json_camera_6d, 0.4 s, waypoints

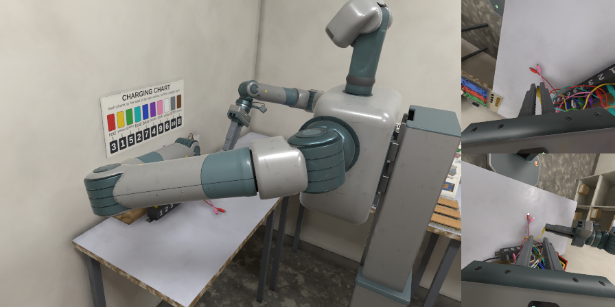R -10 -18 1245, -33 94 -10, -38 -23 -89, 26. L -83 141 1182, 22 59 78, -95 33 2, 11. Base. Camera 733, 6 -91 -41
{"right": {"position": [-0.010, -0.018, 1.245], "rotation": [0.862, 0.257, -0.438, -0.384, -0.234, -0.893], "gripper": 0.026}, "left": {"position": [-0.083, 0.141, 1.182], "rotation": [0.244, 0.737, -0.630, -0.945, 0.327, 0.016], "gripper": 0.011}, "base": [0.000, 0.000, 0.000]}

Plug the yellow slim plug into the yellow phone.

{"right": {"position": [-0.062, 0.048, 1.187], "rotation": [0.857, 0.280, -0.432, -0.396, -0.178, -0.901], "gripper": 0.026}, "left": {"position": [-0.133, 0.101, 1.177], "rotation": [-0.031, 0.961, -0.274, -0.929, 0.074, 0.363], "gripper": 0.000}, "base": [0.000, -0.001, 0.000]}
